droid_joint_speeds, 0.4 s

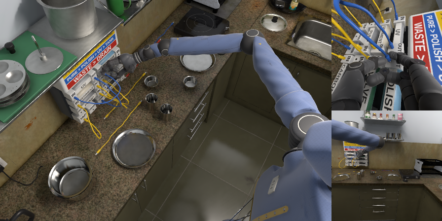R joints 73 66 -85 81 -10 16 88, 1029 -506 332, 79 52 -33, 37 4 93, 0, tips 0 -10 170, 15 13 178, -15 -25 119. Torso joints 859. Base. Camera 414 370 1502, 17 -53 -83, -95 -30 0

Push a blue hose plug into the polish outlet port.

[0.00, -0.02, 0.00, -0.04, -0.01, 0.02, -0.01, 1.00, 0.000, 0.000, 0.000, 0.000, 0.000, 0.000, 0.000, 0.000, 0.000, 0.000, 0.000, 0.000, 0.000]
